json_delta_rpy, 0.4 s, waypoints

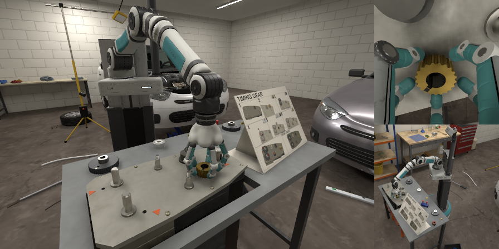R 666 324 73, 0 0 -100, 73 68 0, 62, tips 0 -39 147, 38 -12 147, 23 32 146, -23 32 146, -39 -12 146. Base. Camera 1139 197 385, -93 14 -33, 16 99 -2

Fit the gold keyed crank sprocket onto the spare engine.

{"arm": {"position": {"x": -0.1, "y": -0.2, "z": -1.7}, "grip": 0.37, "thumb": {"thumb_x": 0.0, "thumb_y": 2.4, "thumb_z": -0.1}, "index": {"index_x": -2.3, "index_y": 0.4, "index_z": -0.5}, "middle": {"middle_x": -1.7, "middle_y": -2.8, "middle_z": -0.4}, "ring": {"ring_x": 1.7, "ring_y": -2.7, "ring_z": -0.4}, "little": {"little_x": 2.0, "little_y": 0.0, "little_z": 1.0}}, "base": {"forward": 0.0, "left": 0.1, "turn_left": 0.0}}
